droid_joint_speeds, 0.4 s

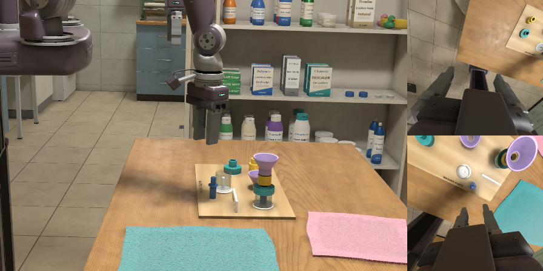R joints 20 37 29 95 0 20 -50, 413 -317 168, -1 0 -100, 50 -86 -1, 36. L joints -8 16 9 119 0 37 8, 388 142 337, 0 0 -100, 0 -100 0, 94. Torso joints 911. Base. Camera 190 -1588 538, 16 95 -27, 99 -16 3

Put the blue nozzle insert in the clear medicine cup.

[-0.12, 0.54, 0.01, -0.44, 0.02, -0.12, -0.02, 0.62, 0.00, -0.01, 0.00, 0.01, 0.00, -0.01, 0.00, 0.00, 0.000, 0.000, 0.000, 0.000]
